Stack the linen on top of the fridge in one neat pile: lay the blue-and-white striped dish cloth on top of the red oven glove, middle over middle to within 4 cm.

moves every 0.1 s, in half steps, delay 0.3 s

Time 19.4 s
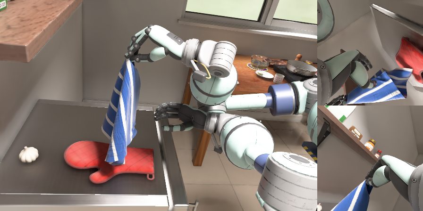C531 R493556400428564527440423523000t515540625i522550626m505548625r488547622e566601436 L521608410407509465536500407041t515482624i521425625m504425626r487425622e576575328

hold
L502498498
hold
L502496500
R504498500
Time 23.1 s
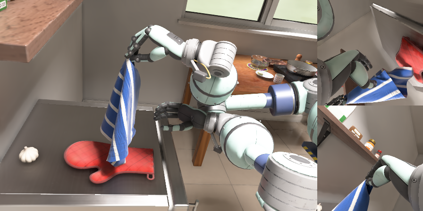C531 R493556400428564527440423523000t515540625i522550626m505548625r488547622e566601436 L520608409407509465536500407041t515482624i521425625m504425626r487425622e576575327

Re500506494 L476508502494488510500e500556516
L462514502492484514500e504562530
L452514504490482518500e508560542
L448518504488480520500e514562550
L450516502488480520500e519558556
L456512494488476518500e525558558
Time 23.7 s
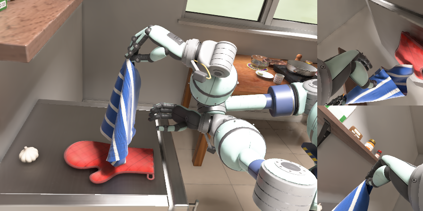C531 R493556399428564527440423523000t515540625i522550626m505548625r488547622e566601435 L513610409410500456544500410041t515482624i521425625m504425626r487425622e577586333

L466508486490472514500e529554556
L482502480494478510500e520538540
L496502476496486506500e510526518
L504498476e502522496
L506498478498498502500e500518486
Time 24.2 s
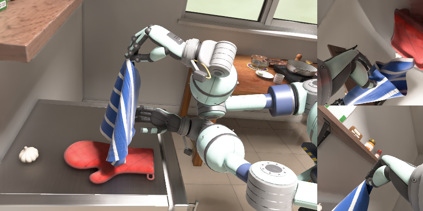C531 R493556400428564527440423523000t515540625i522550626m505548625r488547622e566601436 L501613408424482437564500423041t515482624i521425625m504425626r487425622e583599346

L508500482e500516488
L508498488e502516492
Le504512500
L504498498500500500500
hold
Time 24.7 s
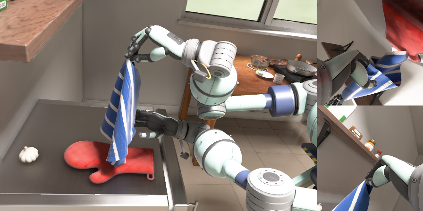C531 R493556399428564527440423523000t515540625i522550626m505548625r488547622e566601435 L501613402428479434567500426041t515482624i521425625m504425626r487425622e582602343

hold
hold
hold
hold
hold
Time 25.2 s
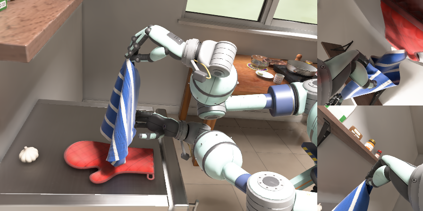C531 R493556399428564527440423523000t515540625i522550626m505548625r488547622e566601436 L501613401428479434567500426041t515482624i521425625m504425626r487425622e582603342

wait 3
L506496500t500499500m500502500r500501500
Lt500495500i500504500m500505500r500505500e506516504
L506498500m500506500
L508500500t500495500i500504500m500506500r500506500e506518508
Lt500495500i500504500m500506500r500506500e506516508
L508498500t500496500i500504500m500506500r500506500
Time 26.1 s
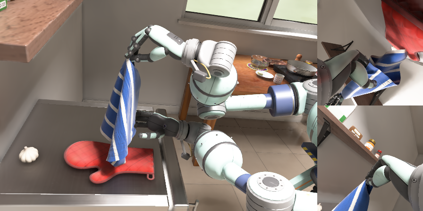C531 R493556400428564527440423523000t515540625i522550626m505548625r488547622e566601436 L501613402428479434567500426039t515481625i521426625m504427626r487426622e582604342

L508498500t500495500i500504500m500506500r500506500e506516508
L508498500t500495500i500504500m500506500r500506500e508518506
L508498500t500495500i500504500m500506500r500506500e506512506
Lt500495500i500504500m500506500r500506500
L506498502t500495500i500504500m500506499r500506500
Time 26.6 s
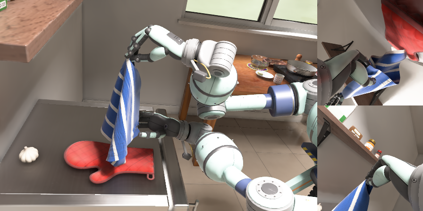C531 R493556400428564527440423523000t515540625i522550626m505548625r488547622e566601436 L503613402428479434567500426022t515473625i521433625m504437626r487436622e584608341

L508498500t500495500i500504500m500506499r500506500
L506498500t500495500i500504500m500506500r500506500
Lt500495500i500505500m500505500r500506500
Lt500495500i500505500m500505500r500506500
Lt500494500i500505500m500505500r500505499
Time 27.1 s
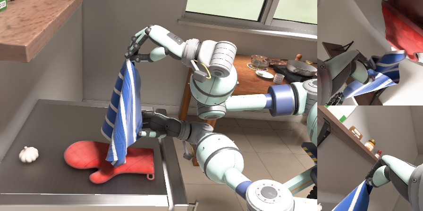C531 R493556400428564527440423523000t515540625i522550626m505548625r488547622e566601436 L503613402428479434567500426009t515466625i521439625m504445625r487444622e584609341

Lt500494500i500505500
Lt500493500i500505500
Lt500493499i500506500
Li500507499
Lt500487496m500505497
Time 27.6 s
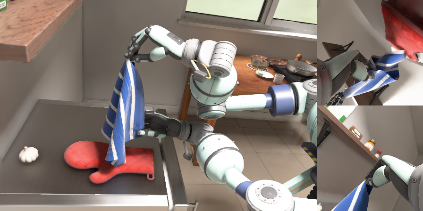C531 R493556400428564527440423523000t515540625i522550626m505548625r488547622e566601436 L503613402428479434567500426000t516460626i521446626m504451627r487453621e584609341

Lt502470488i498515493m501509495
Lt505455477i497523488m502513492
Lt506450472i497526486m502514492
hold
hold
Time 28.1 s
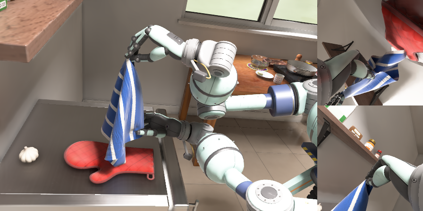C531 R493556400428564527440423523000t515540625i522550626m505548625r488547622e566601436 L503613402428479434567500426000t516460626i522448626m503452626r487453621e584609341

hold
hold
hold
hold
hold
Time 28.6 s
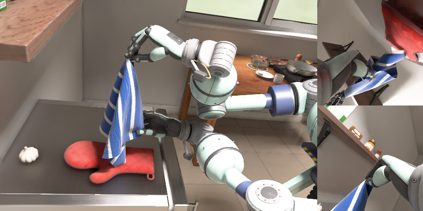C531 R493556400428564527440423523000t515540625i522550626m505548625r488547622e566601436 L503613402428479434567500426000t516457625i521445627m504452626r487453621e584609341

hold
hold
hold
hold
hold
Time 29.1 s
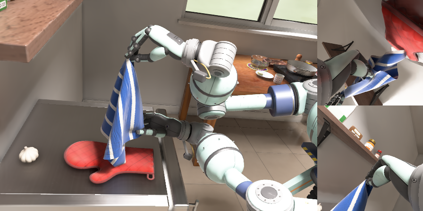C531 R493556400428564527440423523000t515540625i522550626m505548625r488547622e566601436 L503613402428479434567500426000t516457625i521445627m504452626r487453621e584609341

hold
hold
hold
R504498506500494500500 L508494494498502498500
R504498514500488500500 L512490488494504496500
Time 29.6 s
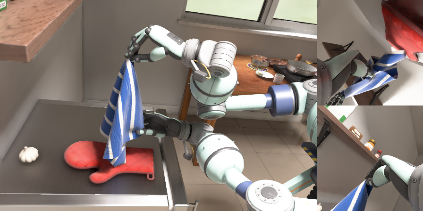C531 R493556400428564527440423523000t515540625i522550626m505548625r488547622e566601436 L503613402428479434567500426000t516457625i521445627m504452626r487453621e584609341

R504496520500482500500 L514484482492506494500
R504498524500478500500 L516480480490508492500
R504498530500472500500 L518478474488510490500
R504498534500468500500 L518474470486510490500
R504498538500466500500 L516468468484512490500
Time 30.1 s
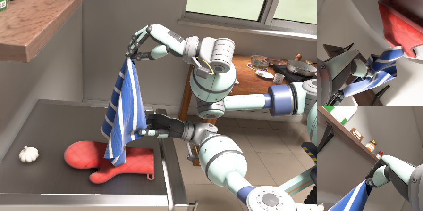C531 R493556403425564518438423515000t515540625i522550626m505548625r488547622e567604442 L506610398424479439564493423000t516457625i521445627m504452626r487453621e582607333

R504500540500466502500 L514464468482514488500
R504502544500466502500 L510458468480514486500
R502504544500466500500 L506450470478514488500
R502504544500466500500e527504564 L502444472476516488500e491442444
R502506544500466500500e529502562 L498440472474516486500
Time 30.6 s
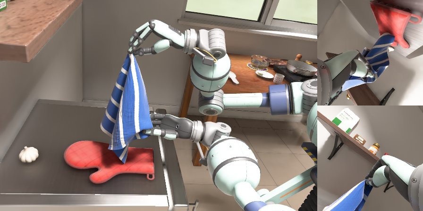C531 R493556411423564496436423497000t515540625i522550626m505548625r488547622e572608455 L508603391416479451553476419000t516457625i521445627m504452626r487453621e579603319

R500512544500468500500e528504552 L492434474472516488500
R500514542500470500500e526506540 L488428476474518488500
R500522538500470500500 L484424480474518488500
R500524532500472500500 L480420482474516488500
R500522526500478500500 L480430486478514490500
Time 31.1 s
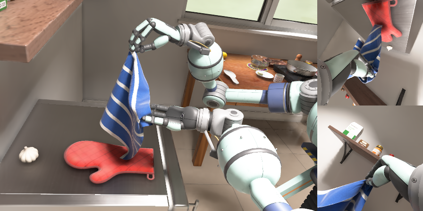C531 R493559423429564472441423476000t515540625i522550625m505548625r488547622e582610476 L506586384406479472535449422000t516457625i521446627m504452626r487453621e577582302

R502518522498484500500 L484442490482512492500
R502514516498488500500 L488458492488508494500
R502510510500490500500 L494468496492506496500
R504502506 L498482498
hold
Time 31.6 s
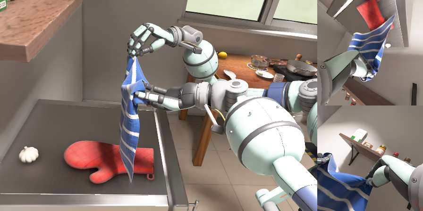C531 R492565430435564458446423466000t515540625i522549625m505548626r488547622e588612483 L501569381402482488521432430000t516457625i521446627m504453626r487453621e579565297

R504498500 L504500500
hold
hold
hold
hold
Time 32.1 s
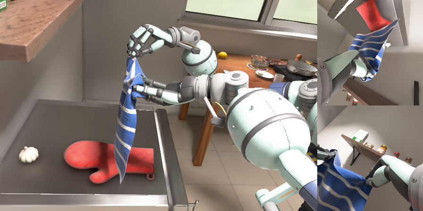C531 R492566430436564457447423464000t515540625i522549625m505548626r488547622e589612484 L500567381402483489520431431000t516457625i521446627m504453626r487453621e580563296

hold
hold
hold
hold
hold
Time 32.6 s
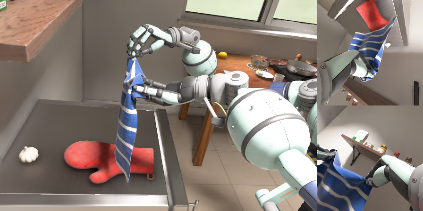C531 R492566430436564457447423464000t515540625i522549625m505548626r488547622e589612484 L500567381402483489520431431000t516457625i521446627m504453626r487453621e580563297

hold
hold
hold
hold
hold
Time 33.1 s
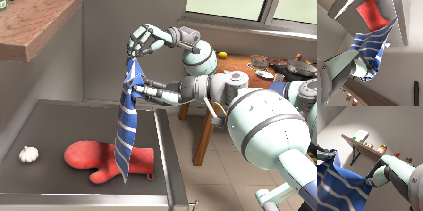C531 R492566430436564457447423464000t515540625i522549625m505548626r488547622e589612484 L500567381402483489520431431000t516457625i521446627m504453626r487453621e580563297

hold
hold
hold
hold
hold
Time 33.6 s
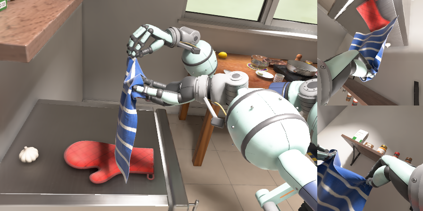C531 R492566430436564457447423464000t515540625i522549625m505548626r488547622e589612484 L500567381402483489520431431000t516457625i521446627m504453626r487453621e580563297

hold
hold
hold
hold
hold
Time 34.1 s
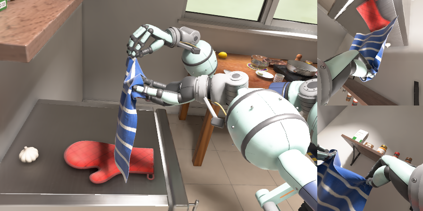C531 R492566430436564457447423464000t515540625i522549625m505548626r488547622e589612484 L500567381402483489520431431000t516457625i521446627m504453626r487453621e580563297

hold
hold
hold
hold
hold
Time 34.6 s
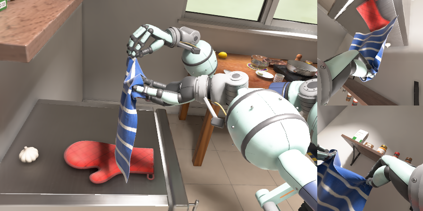C531 R492566430436564457447423464000t515540625i522549625m505548626r488547622e589612484 L500567381402483489520431431000t516457625i521446627m504453626r487453621e580563297

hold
R480504498 L480502498
R452510496 L454506494
R424514493498500502500 L426510493
R406518493 L408512489498500500500
R400520493498500502500 L402512487
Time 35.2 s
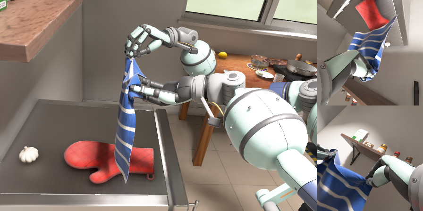C531 R489566430436564457447423464000t515540625i522549625m505548626r488547622e588611483 L497567381402483489520431431000t516457625i521446627m504453626r487453621e580564297

R402518493498500504500 L404510487
R412516495498500504500 L416510489
R424518495 L428512491498502500500
R438524495 L442520491
R454536496500500500500 L458532492500502496500
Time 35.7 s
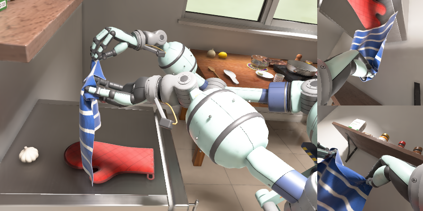C531 R463572428435562455449422465000t515540625i522549625m505548626r488547622e576605469 L471570378402483489520430431000t516457625i521446627m504453626r487453621e577567307

R468546498502500498500 L472544494
R484556498504502494500 L488554496500500494500
R506574500508502490500 L512576498502500488500
R530586506510502486500 L536588502504498482500
R552580512512502486500 L556584505504498480500e498530484
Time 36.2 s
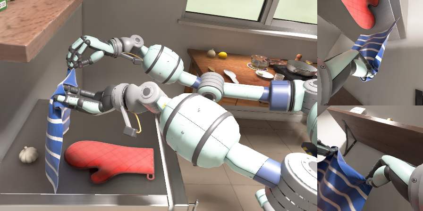C531 R446584428437564456447423464000t515540625i522549625m505548626r488547622e568594455 L455581377401487490517429431000t516457625i521446627m504453626r487453621e576572322

R566568511512500484500 L572570509502498478500e498522476
R576564513512500482500 L582562511502496476500e500526474
R582560511512500482500 L586560513506496474500e500524480
R584566511512500482500 L586564513506496472500e500522486
R582562511512500482500e538530540 L584562513504496472500
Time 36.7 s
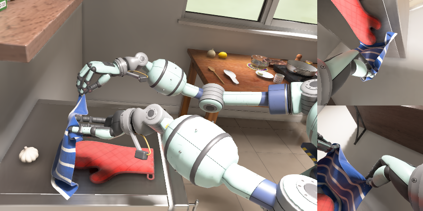C531 R459605430447577464437436457000t514540624i522550625m505549626r488547622e577611465 L468602378401505487505429430000t516457625i521446627m504452626r487453621e576578312

R582564511514500480500 L584562513504496474500
R582560513514500480500 L584560513504496472500m502514491
R582566511514498478500 L584564511504496470500
R578564511514498478500 L578560513506496470500
R566560509514500480500 L568556511506496472500
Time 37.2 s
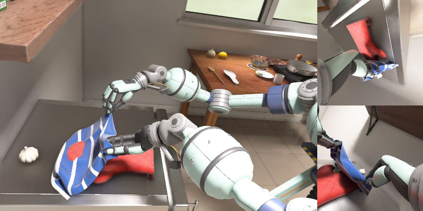C531 R479622433460588473427452451000t514540624i522550626m505549626r488547622e589620478 L488619381405528485492432427000t516456625i521446627m504452626r487453621e576581306

R554550507512500482500 L556548507506498474500
R544540506510500484500 L546538506504498478500
R536532506508500488500 L538530504504498484500
R528524504506500490500 L528522504502500488500
R520514504504500494500 L518514504502500492500
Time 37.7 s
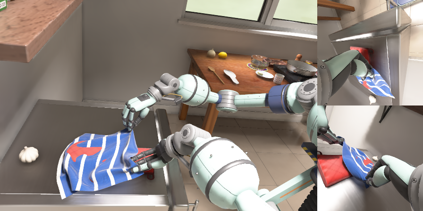C531 R497638435477596484421472446000t515540624i522550626m505549626r488547622e600623487 L506635383416552484477439424000t516456625i521445627m503453626r487453621e577587303

R510506502502500496500 L510506502
L506500500500500498500
L504498500
hold
hold
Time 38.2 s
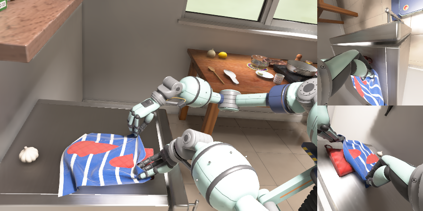C531 R502643436484598488419480445000t515540624i522550626m505549626r488547622e602623489 L511640384421559485473443423000t516456625i521445627m503453626r487453621e578590302

hold
R508498502 L508498500
R514500502 L514498500
R518500504 L520498498
R520500504 L524500500
R522500504 L524500500
R520500504 L522498500
